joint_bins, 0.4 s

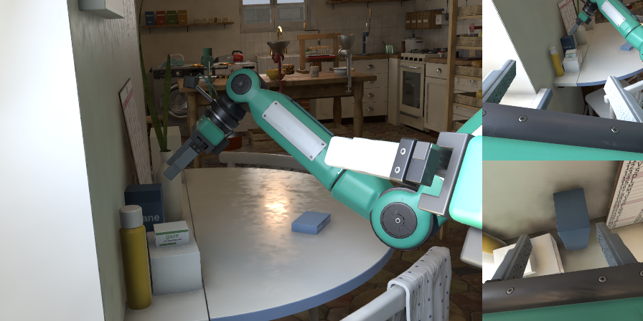R joints 35 19 38 87 20 -86 146, 672 -630 972, 74 -5 -67, -8 -100 -1, 80. L joints 22 25 -21 127 79 -53 130, 506 30 1113, 31 -95 -7, -88 -25 -41, 110. Torso joints 658. Camera 676 389 1222, -13 -96 -23, -99 15 -5

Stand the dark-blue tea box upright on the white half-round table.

130 133 128 119 131 132 126 186 128 128 128 128 128 128 128 255 128
